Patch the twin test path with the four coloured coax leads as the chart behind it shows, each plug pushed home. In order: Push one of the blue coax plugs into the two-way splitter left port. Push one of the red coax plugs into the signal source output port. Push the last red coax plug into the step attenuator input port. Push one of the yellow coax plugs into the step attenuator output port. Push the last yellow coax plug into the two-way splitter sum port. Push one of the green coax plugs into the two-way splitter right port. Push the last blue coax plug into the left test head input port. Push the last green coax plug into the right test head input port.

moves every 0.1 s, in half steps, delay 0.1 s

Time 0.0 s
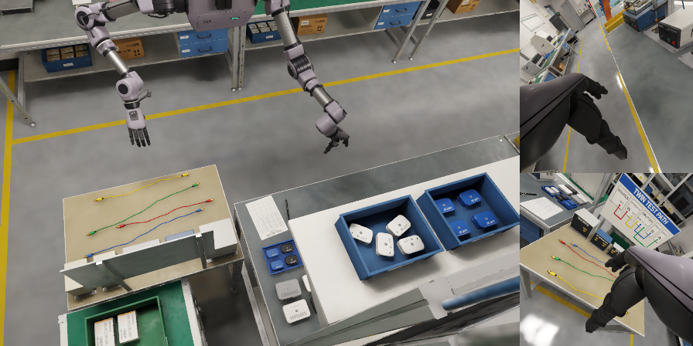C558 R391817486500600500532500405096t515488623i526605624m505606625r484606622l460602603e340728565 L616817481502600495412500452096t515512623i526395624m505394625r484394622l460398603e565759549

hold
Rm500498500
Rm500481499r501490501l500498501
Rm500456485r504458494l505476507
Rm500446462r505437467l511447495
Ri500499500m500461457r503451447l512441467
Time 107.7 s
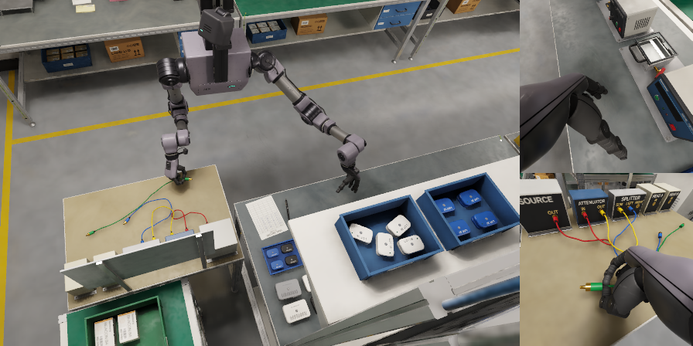C558 R431876461548588495453521414000t515537608i521552609m505545563r488543556l472540551e417854563 L633846439477583450415457468096t515512623i526394624m505394625r484394622l460398603e590814529

R474482500502538496500t501508496i499493496
R469484492500538496500t501509496i499492495
R467486487500536496500t502508496i500493496
R462486479500538496500
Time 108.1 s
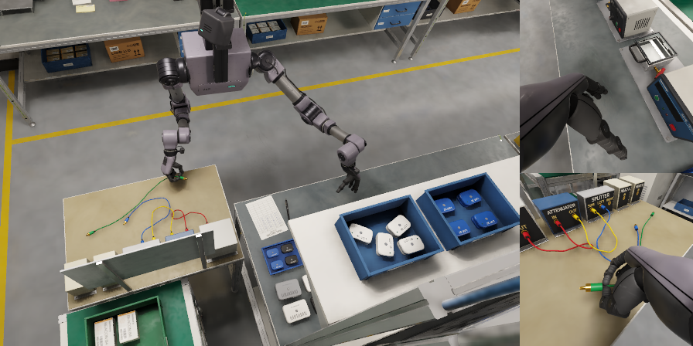C558 R425872460548586482432523430000t515537608i521552609m505545563r488543556l472540551e418854563 L633846439477583450415457468096t515512623i526394624m505394625r484394622l460398603e590814529

R460488471500538498500
R453492460502538500500
R445494446502538500500
R440494433502536500500t502509496i500492495
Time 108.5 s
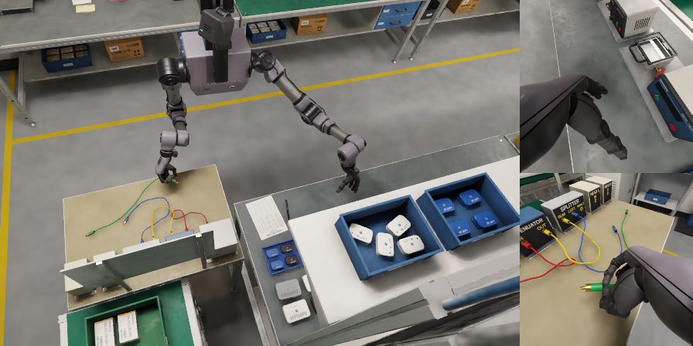C558 R416870452543585470416525452000t515537608i521552609m505545563r488543556l472540551e409856553 L633846439477583450415457468096t515512623i526394624m505394625r484394622l460398603e590814529

R438498425504534502500t501508496i499493496
R439502421504530502500t502510496i500491495
R443504418504526504500t502512494i499490493
R445506420504522504500t502513493i499488492
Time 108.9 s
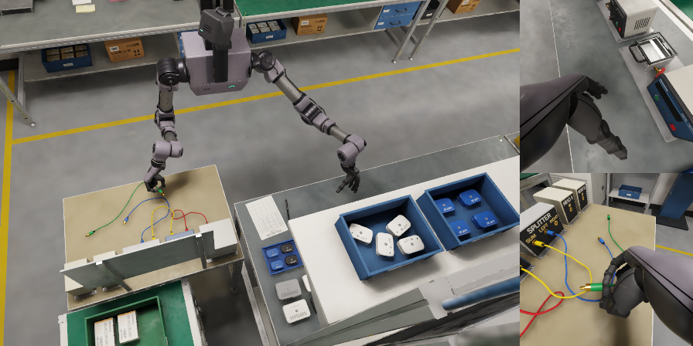C558 R403870436534586463407526473000t515537609i521552609m505545563r488543556l472540551e397854533 L633846439477583450415457468096t515512623i526394624m505394625r484394622l460398603e590814529

R450506422504520504500t503515492i499487491
R452508424506520504500t503516491i499486490
R456508425506518502500t503517490i499485489
R460510427504518502500
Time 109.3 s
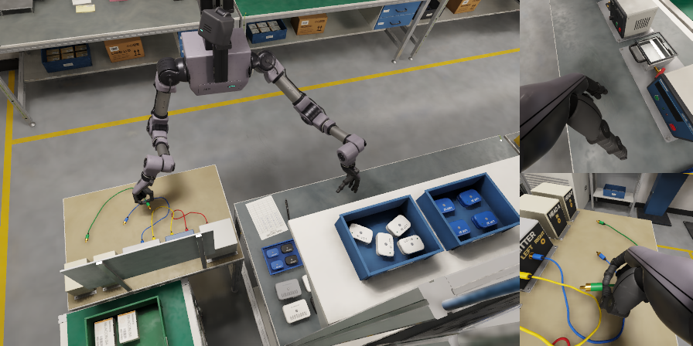C558 R392872419527588462404525489000t515538608i521552609m505545563r488543556l472540551e394850516 L633846439477583450415457468096t515512623i526394624m505394625r484394622l460398603e590814529

R464512431504516504500
R468514432506514504500
R473514434506512504500
R477516436506512504500
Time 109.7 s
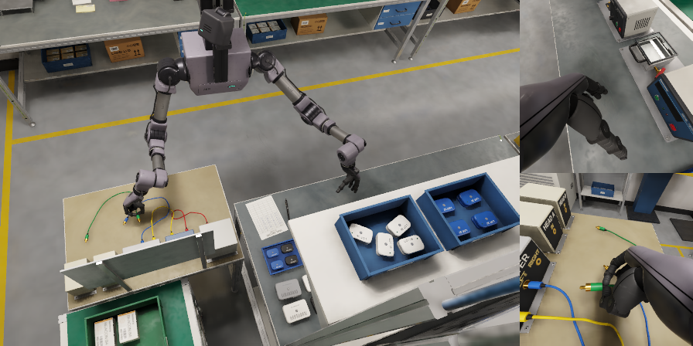C558 R384875404522590463403524501000t515538608i521552609m505545563r488543556l472540551e398845500 L633846439477583450415457468096t515512623i526394624m505394625r484394622l460398603e590814529

R483518441506510502500
R489520443506508502500
R494520446506506504500
R496518454506504504500
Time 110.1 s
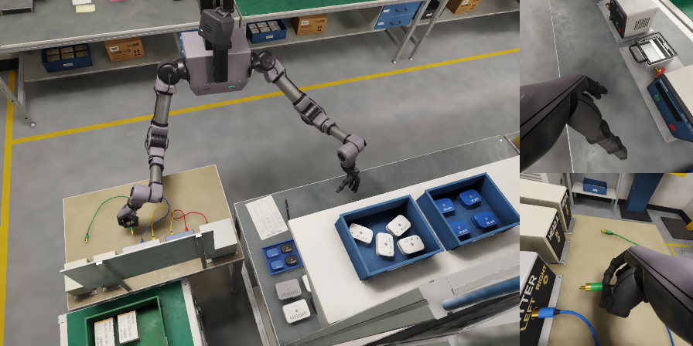C558 R379878392518592466403522509000t515538608i521552609m505545563r488543556l472540551e404837486 L633846439477583450415457468096t515512623i526394624m505394625r484394622l460398603e590814529

R499514464504502502500
R500510480502500502500
hold
Rt503515492i499487491
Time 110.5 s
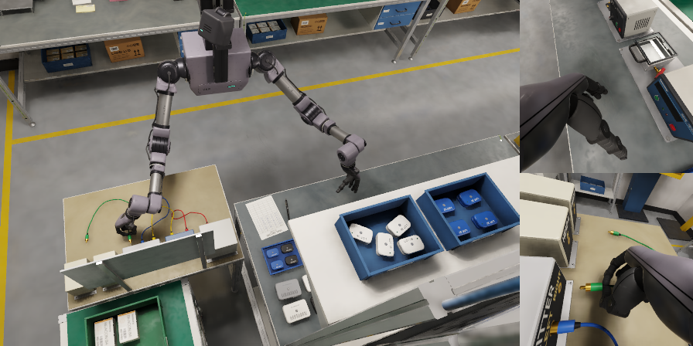C558 R379881386517593468403521511000t515538608i521552609m505545563r488543556l472540551e407832480 L633846439477583449415457468096t515512623i526394624m505394625r484394622l460398603e590814529

Rt502510495i499491494m500501499
Rt501508496i499493496
R502500498
R505502486498502500500
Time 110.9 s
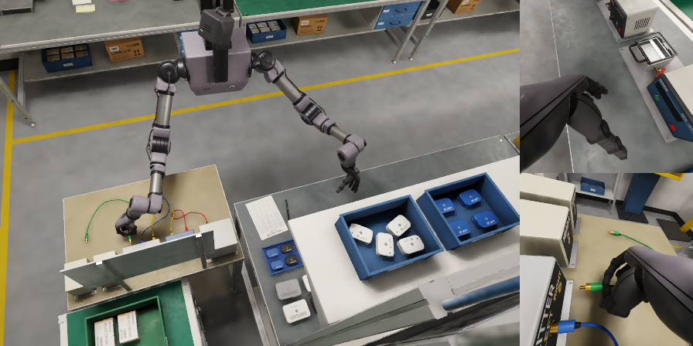C558 R379881386516593468403521511000t515537608i521552609m505545562r488543556l472540551e407832480 L633846439477583450415457468096t515512623i526394624m505394625r484394622l460398603e590814529

R508502471498502498500
R509500467496502498500
R510498471t502509496i500492495
R509500481
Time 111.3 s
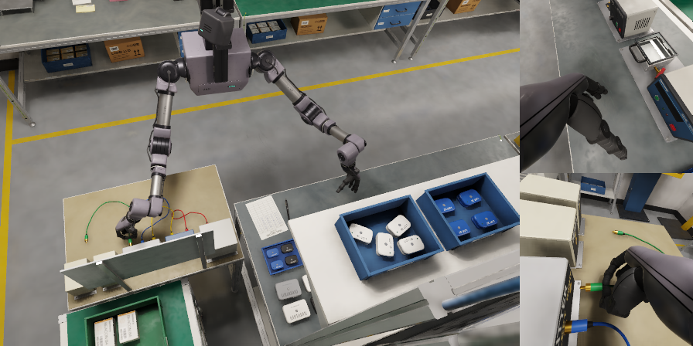C558 R380881380517593466403522512000t515537608i521552609m505546562r488543556l472540551e410827474 L633846439477583449415457468096t515512623i526394624m505394625r484394622l460398603e590814529

R507500487498500500500t501508496
R503498490
R503498490
R507496487t502510495i499491494
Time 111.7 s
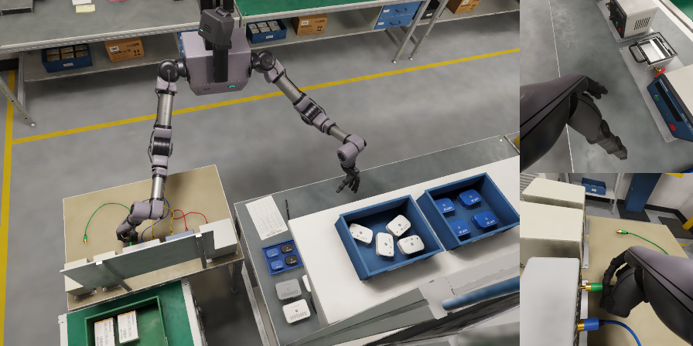C558 R381881378516592466403522512000t515537608i521552609m505546562r488543556l472540551e411824472 L633846440477583450415457468096t515512623i526394624m505394625r484394622l460398603e590814529

R509496485t502512494i499490493
R511494483t502513493i499488492
R512492481t503514492i499486491
R514490479t503516491i499485490
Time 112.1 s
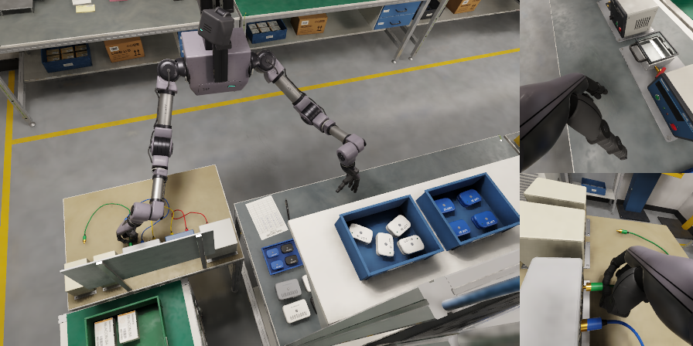C558 R382881377516593466403521512000t515538608i521553609m505546562r488543556l472540551e413822470 L633846440477583450415457468096t515512623i526394624m505394625r484394622l460398603e590814529

R514490477i499484490
R512490479
R512490479
hold
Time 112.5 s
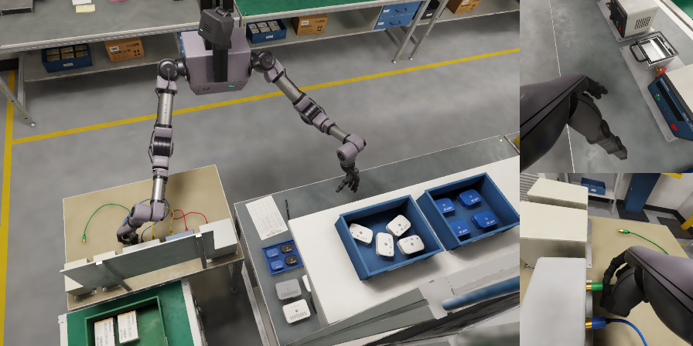C558 R382881376516593466403521513000t515539608i521553609m505546562r488543556l472540551e414819468 L633847440477583450415457468096t515512623i526394624m505394625r484394622l460398603e590814529

R512492481
R509494485
R505496492
R502498496
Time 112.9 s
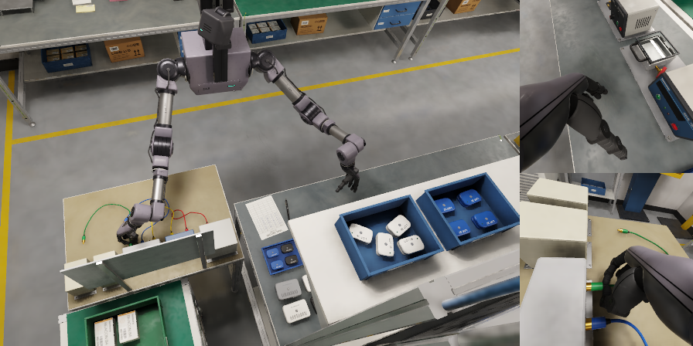C558 R382881376516593466403521512000t515539608i521553609m505546562r488543556l472540551e413821469 L633846440477583450415457468096t515512623i526394624m505394625r484394622l460398603e590814529

R500498498
hold
hold
hold
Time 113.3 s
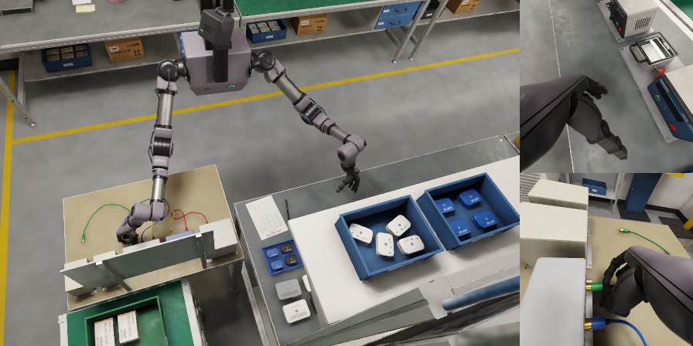C558 R382881376516592465403522512000t515539608i521552609m505546562r488543556l472540551e412822470 L633846440477583450415457468096t515512623i526394624m505394625r484394622l460398603e590814529

hold
hold
R500500498i499485490m500499501
Rt502508494i500493494m500499504r500499503l500499502
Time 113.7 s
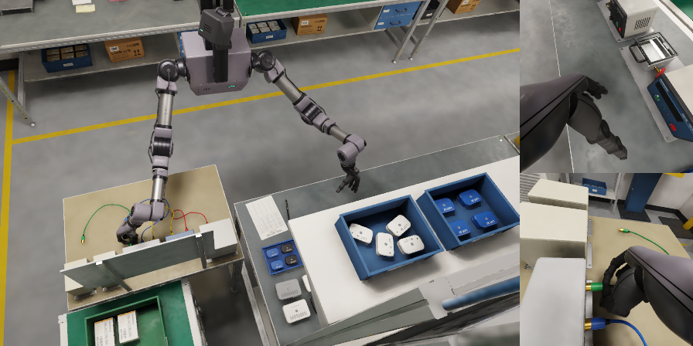C558 R382881376516592465403522512000t515539608i521552609m505545562r488543556l472540551e412822470 L633846439477583450415457468096t515512623i526394624m505394625r484394622l460398603e590814529

R500500500t501497499i501505499m500500507r500499506l500499504
Rt500490501i501512500m500499509r500498509l501497506
Rt500489502i501512501m500499508r500498507l501498506
hold
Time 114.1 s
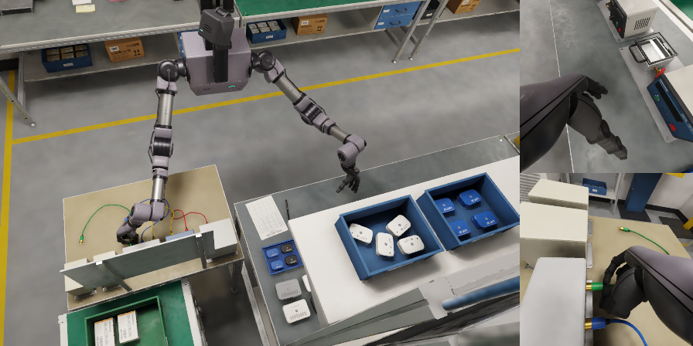C558 R382881376517592465403522512005t515532608i522561609m505544571r489541563l473538556e412822471 L633846439477583450415457468096t515512623i526394624m505394625r484394622l460398603e590814529

Rt500498500i500502501l500500502
hold
Ri500499500
hold
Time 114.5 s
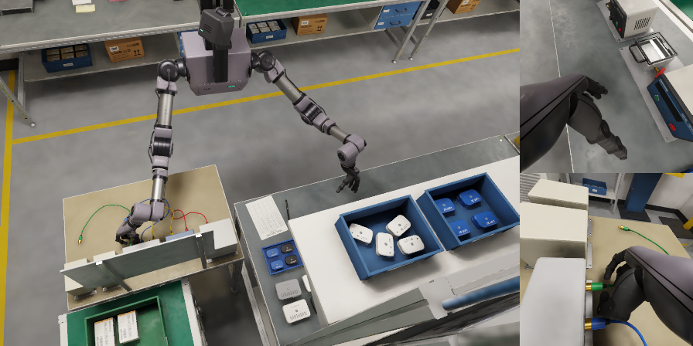C558 R382881376516592465403522512011t515528609i522565610m505544574r489540566l473537559e412822471 L633846439477583450415457468096t515512623i526394624m505394625r484394622l460398603e590814529

R498500502
R498500504
R498494506
R497478508500502500500
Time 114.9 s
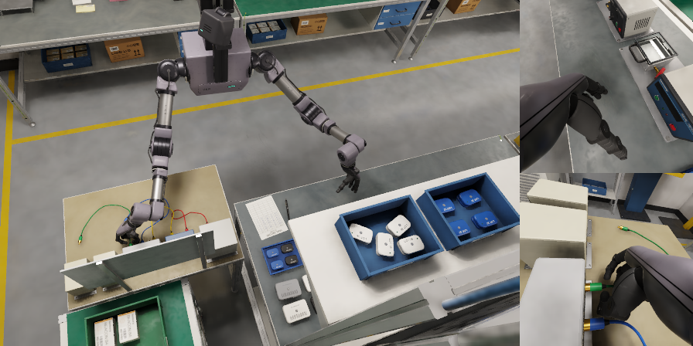C558 R382881377516592465403522512011t515528609i522564610m505544574r489540566l473537559e412824472 L633846439477583450415457468096t515512623i526394624m505394625r484394622l460398603e590814529

R495464512498504500500
R492450521494508498500
R490446531488512499500
R491456543478516498500
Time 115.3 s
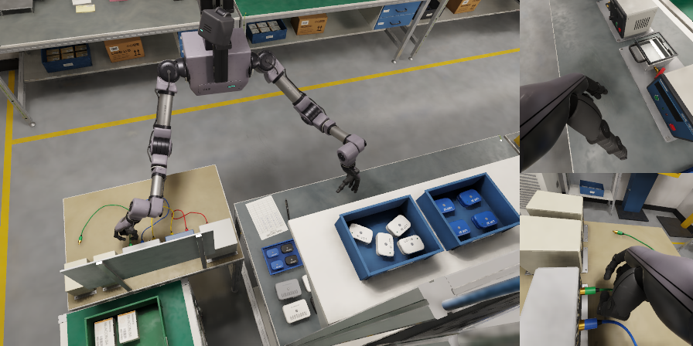C558 R380872380515591461404522515011t515528609i522564610m505544574r489540566l473537559e408830478 L633846439477583450415457468096t515512623i526394624m505394625r484394622l460398603e590814529

R492472553472518498500
R493482561470520498500
R493488563470520498500
R490494573472524500500
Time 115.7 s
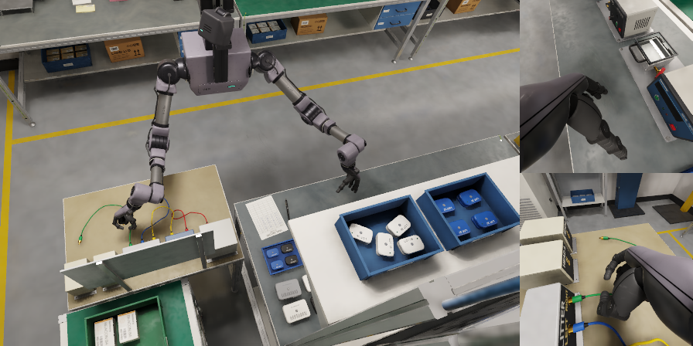C558 R379866391509581442407527523011t515528609i522564610m505544574r489540566l473537559e401842494 L633846439477583450415457468096t515512623i526394624m505394625r484394622l460398603e590814529

R487502587478526504500
R486516597496528504500
R487528593514528503500
R488536575524524500500
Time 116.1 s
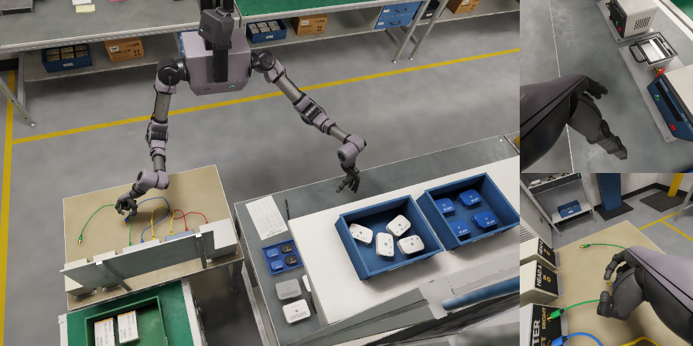C558 R375867409495575435412527538011t515528609i522564610m505544574r489540566l473537559e397849509 L633846440477583450415457468096t515512623i526394624m505394625r484394622l460398603e590814529

R487542557530522498500
R485552533534520497500
R487556509530516496500
R489548489522512496500
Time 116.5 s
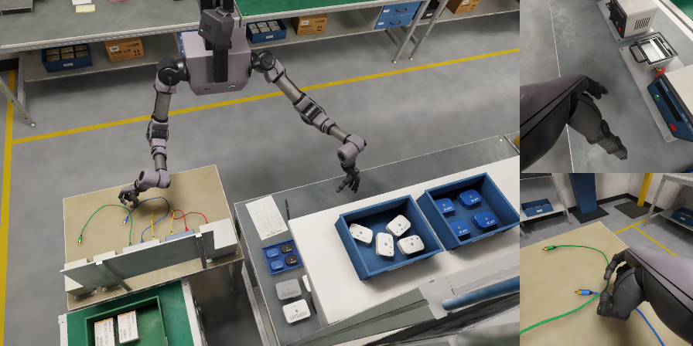C558 R372877420488587453419519556011t515528609i522564610m505544574r489540566l473537559e398848507 L633846439477583450415457468096t515512623i526394624m505394625r484394622l460398603e590814529

R493536483516508497500
R497520488
hold
hold
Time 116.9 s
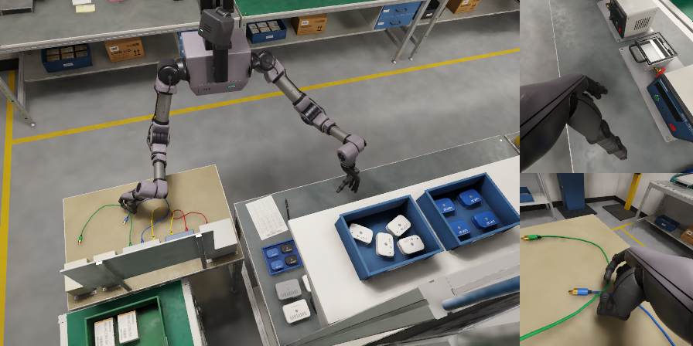C558 R371884418488591462422515561011t515528609i522564610m505544574r489540566l473537559e400846501 L633846439477583449415457468096t515512623i526394624m505394625r484394622l460398603e590814529

hold
R498500500
R494500502 B500500502
R489500507500502500500 B500500505
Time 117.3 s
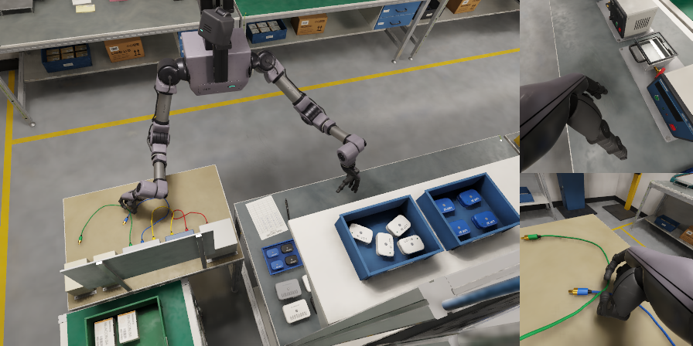C558 R371884418488591461422515561011t515528609i522564610m505544574r489540566l473537559e400846502 L633846439477583450415457468096t515512623i526394624m505394625r484394622l460398603e590814529

R483500511500504500500 B500500509
R477500516500506500500 B500500512
R472500520500506500500 B500500514
R466500525500506500500 B500500516
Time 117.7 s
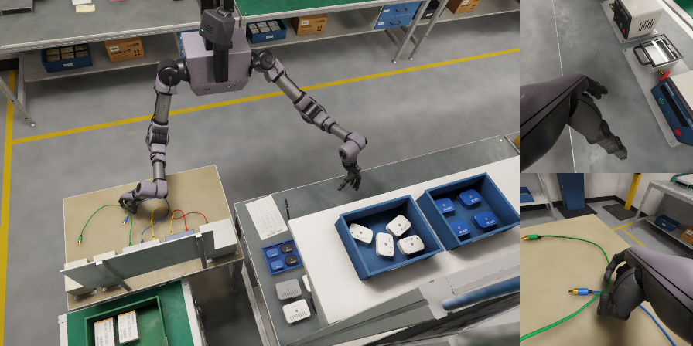C558 R371884418487591461422515561011t515528609i522564610m505544574r489540566l473537559e398846502 L637846444478583449416457466096t515512623i526394624m505394625r484394622l460398603e591814533

R462500527500508500500 B500500519
R458500529500508500500 B500500521
R456498530500508500500 B500500522
R452500532500510500500 B500500523
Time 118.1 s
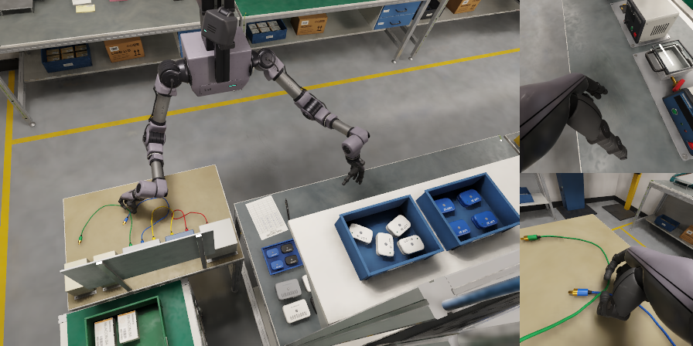C558 R371884418487591461422515561011t515528609i522564610m505544574r489540566l473537559e392846502 L643846454481583448418457461096t515512623i526394624m505394625r484394622l460398603e592814540

R453500534500510500500 B500500523
R455500534502508500500 B500500523
R456500532502508500500 B500500523
R456500530500510500500 B500500522
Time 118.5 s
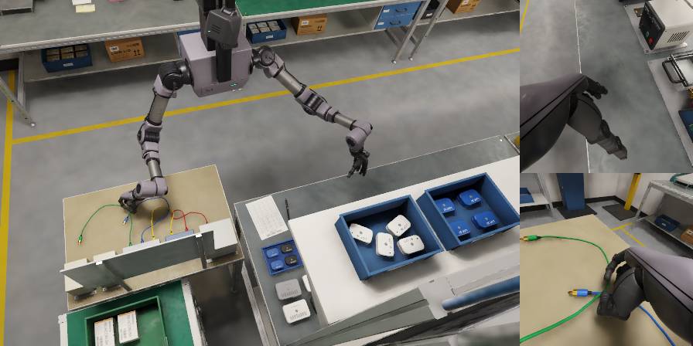C558 R371884418487591462422515561011t515528609i522564610m505544574r489540566l473537559e385843501 L650846466485583447421457456096t515512623i526394624m505394625r484394622l460398603e594814549

R460500527500508500500 B500500520
R462500525500508500500 B500500519
R468498523500506498500 B500500516
R475500518500504498500 B500500513
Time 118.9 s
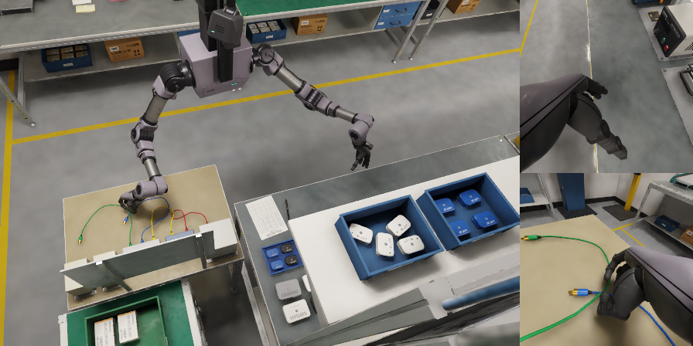C558 R371884418487591461422515561011t515528609i522564610m505544574r489540566l473537559e379838500 L656846477488583446424457451096t515512623i526394624m505394625r484394622l460398603e594814556

R479500514500504500500 B500500511
R485500509 B500500508
R493500507502502500500 B500500505
R496500502
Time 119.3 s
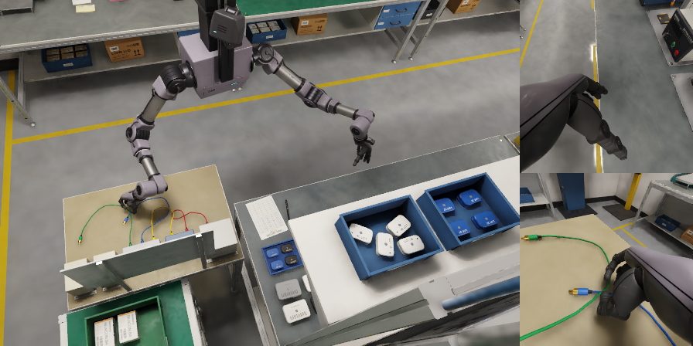C558 R371884418487591461422515561011t515528609i522564610m505544574r489540566l473537559e376836499 L658846482489583445425457449096t515512623i526394624m505394625r484394622l460398603e594814559

hold
hold
hold
R495504486i500501500
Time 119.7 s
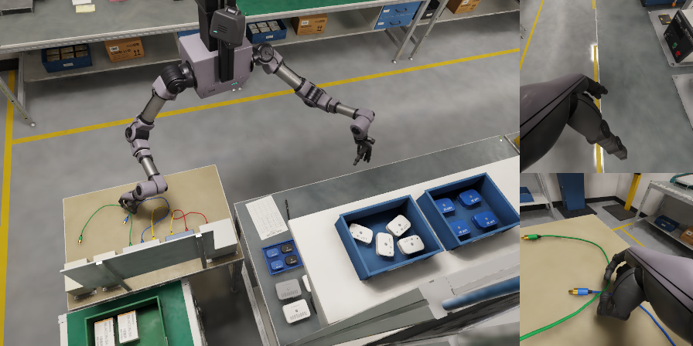C558 R371884418487592462422515561011t515528609i522564610m505544574r489540566l473537559e376836499 L658846482490583445425457449096t515512623i526394624m505394625r484394622l460398603e594814559

R491508469
R488510457
R486512453
R489518461
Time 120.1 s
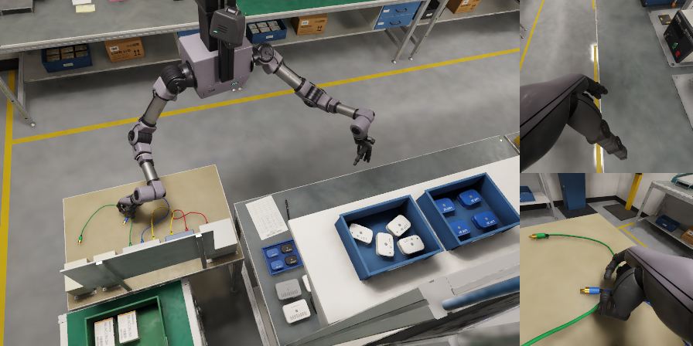C558 R368886410488592462422515561011t515528609i523565610m505544574r489540566l473537559e382837493 L658846482490583445425457449096t515512623i526394624m505394625r484394622l460398603e594814559

R492522473
R495526486
R500526498
R502522504
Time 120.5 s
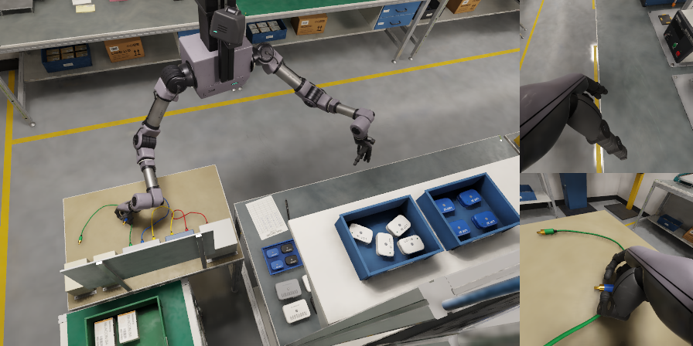C558 R367891406488592462422515561011t515528609i523565610m505544574r489540566l473537559e387839490 L658846482490583445425457449096t515512623i526394624m505394625r484394622l460398603e594814559

R503514508
R503506512
R505504518t500500499
R506504522
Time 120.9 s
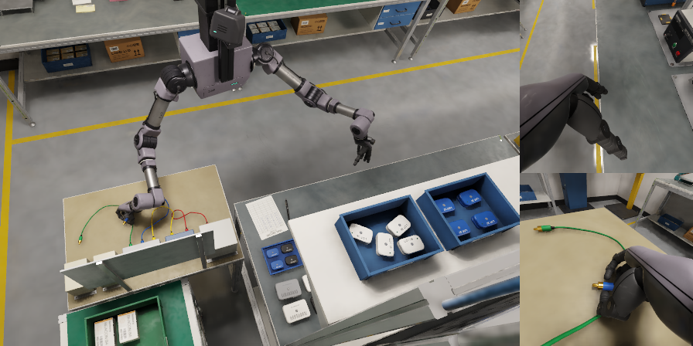C558 R368892408487591462422515561011t515528609i522565609m505544574r489540566l473537559e387839492 L658846482490583445425457449096t515512623i526394624m505394625r484394622l460398603e594814559

R506504522
R506504520r500500501
R505502516
R503502510r500501501
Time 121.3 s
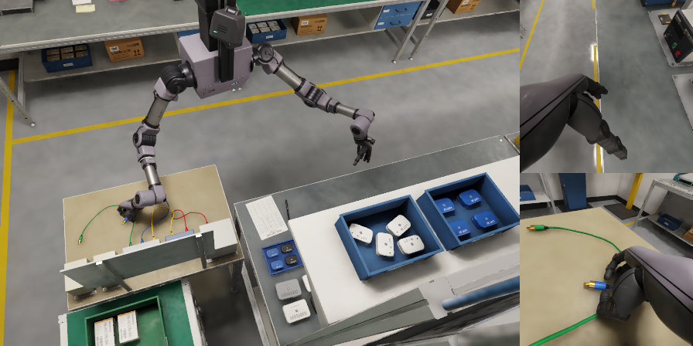C558 R369892411487591462422515561011t516528608i522564609m505544574r489540566l473537559e385840495 L658846482490583445425457449096t515512623i526394624m505394625r484394622l460398603e594814559

Ri500501501
hold
hold
R502502504t500503500i500498500
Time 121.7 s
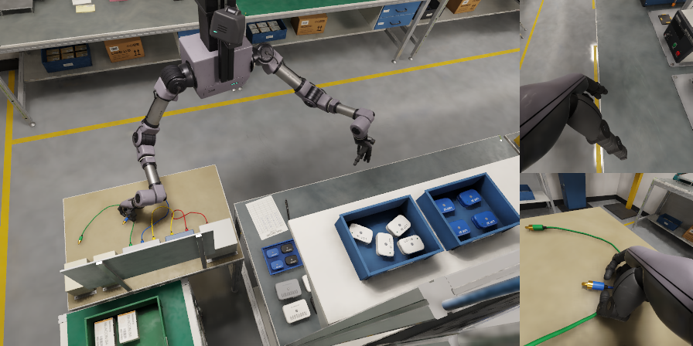C558 R369892412487591462422515561011t516528608i522564609m505544574r489540567l473537559e384840495 L658846482490583445425457449096t515512623i526394624m505394625r484394622l460398603e594814559

R504502506t500505500i500495500
Rr500500499
Ri500495500
Rt500502500i500495500
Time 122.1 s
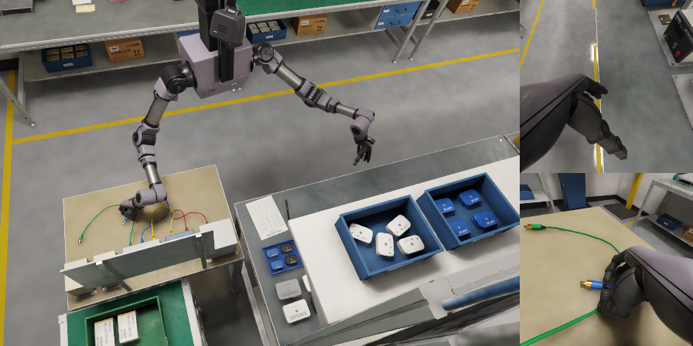C558 R370892412487592462422515561004t516532608i522559609m505544574r489540566l473537559e384840495 L658846482490583445425457449096t515512623i526394624m505394625r484394622l460398603e594814559

Rt500502500i500495500
Rt499503500i499495500
Rt499504500i499495500
Rt500504500i500495500
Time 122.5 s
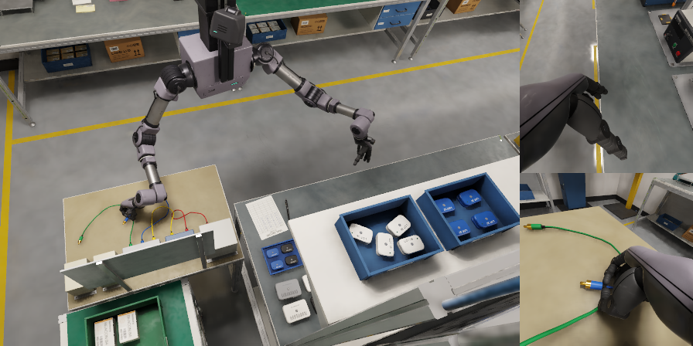C558 R370892412487592462422515561000t515535609i521553610m505544574r489540566l473537559e384840495 L658846482490583445425457449096t515512623i526394624m505394625r484394622l460398603e594814559

Rt500500499i500499500
R500496500t501507497i500494496m500500499r500500499l500501499
R500492500t502514493i499488492m500500497r500500497l500500498
R500486500t503518491i499485489l500500497
